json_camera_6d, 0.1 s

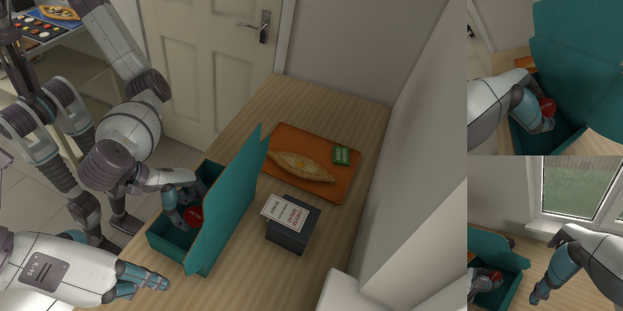R -167 167 467, 17 30 94, 88 38 -28, 83, tips 21 -14 152, 22 125 154, 8 54 93. L -97 148 757, 32 84 44, -68 52 -51, 30, tips 23 -23 153, 22 -91 155, 9 -56 79. Base. Camera 783, 3 -68 -74
{"right": {"position": [-0.167, 0.167, 0.467], "rotation": [0.437, -0.876, 0.202, 0.884, 0.377, -0.276], "gripper": 0.083, "thumb": [0.021, -0.014, 0.152], "index": [0.022, 0.125, 0.154], "middle": [0.008, 0.054, 0.093]}, "left": {"position": [-0.097, 0.148, 0.757], "rotation": [0.658, 0.134, -0.741, -0.682, 0.524, -0.510], "gripper": 0.030, "thumb": [0.023, -0.023, 0.153], "index": [0.022, -0.091, 0.155], "middle": [0.009, -0.056, 0.079]}, "base": [0.000, 0.000, 0.000]}

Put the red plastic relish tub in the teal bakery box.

{"right": {"position": [-0.167, 0.167, 0.467], "rotation": [0.437, -0.877, 0.202, 0.884, 0.377, -0.275], "gripper": 0.083, "thumb": [0.021, -0.014, 0.152], "index": [0.022, 0.130, 0.153], "middle": [0.008, 0.054, 0.093]}, "left": {"position": [-0.090, 0.161, 0.767], "rotation": [0.658, 0.134, -0.741, -0.682, 0.523, -0.511], "gripper": 0.015, "thumb": [0.024, -0.033, 0.151], "index": [0.023, -0.081, 0.154], "middle": [0.009, -0.055, 0.079]}, "base": [0.000, 0.000, 0.000]}
